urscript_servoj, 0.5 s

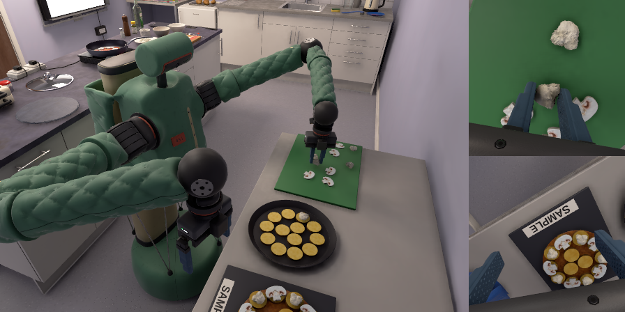R joints 136 71 -113 107 -70 105 -139, 642 -491 224, 0 0 -100, 8 100 0, 110. L joints 119 49 -113 119 106 -81 5, 658 194 45, 0 0 -100, 87 49 0, 27. Torso joints 485. Camera 921 -825 775, -44 69 -58, 84 54 1
servoj([2.3702, 1.2396, -1.9755, 1.8733, -1.2293, 1.8343, -2.4299]) # right
rq_move(0) # right
servoj([2.0754, 0.8566, -1.9677, 2.0821, 1.8478, -1.4121, 0.0844]) # left
rq_move(192) # left
set_torso([0.485])

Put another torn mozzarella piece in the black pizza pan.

servoj([2.3713, 1.2383, -1.9747, 1.8722, -1.2280, 1.8358, -2.4293]) # right
servoj([2.0652, 0.6616, -1.9269, 1.9519, 1.9129, -1.3969, 0.1003]) # left
rq_move(196) # left
set_torso([0.484])
